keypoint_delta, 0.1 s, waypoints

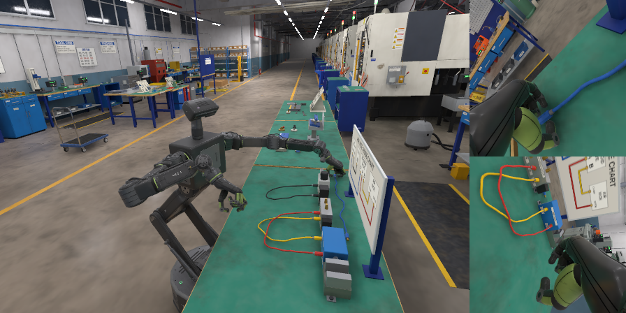R -34 570 878, 0 85 -52, 100 1 2, 14, tips 17 26 107, 17 68 108, 6 44 74, -10 40 66, -22 39 60. L 581 742 1496, 4 99 14, -97 0 26, 15, tips 17 -26 107, 18 -67 108, 7 -43 75, -10 -40 66, -22 -39 60. Base. Camera 743, -2 36 93, 100 5 0

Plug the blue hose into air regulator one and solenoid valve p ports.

R500500500495500500504500500t499499499i500500500m500500500r500500500l501500499 L499507500496501501504500499t500501501m500500500r500500500l500500500 B500500500
